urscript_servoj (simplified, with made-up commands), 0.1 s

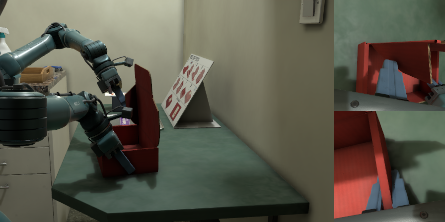R joints 96 38 -101 119 57 -71 79, 487 -97 822, 55 10 -83, 17 -99 -1, 9. L joints 127 46 -117 117 -86 50 -104, 486 113 939, 47 -34 -82, -2 -93 38, 0. Torso joints 245. Base. Camera 467 -985 1185, 13 96 -23, 99 -13 1
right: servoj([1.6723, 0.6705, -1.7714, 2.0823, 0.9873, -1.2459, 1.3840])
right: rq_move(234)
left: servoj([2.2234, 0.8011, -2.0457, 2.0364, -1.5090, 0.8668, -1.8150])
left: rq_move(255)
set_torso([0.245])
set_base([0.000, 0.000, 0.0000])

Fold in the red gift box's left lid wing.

right: servoj([1.6667, 0.6647, -1.7802, 2.0801, 0.9665, -1.2457, 1.3892])
right: rq_move(240)
left: servoj([2.1835, 0.7150, -2.0282, 1.9440, -1.5061, 0.8573, -1.8234])
left: rq_move(246)
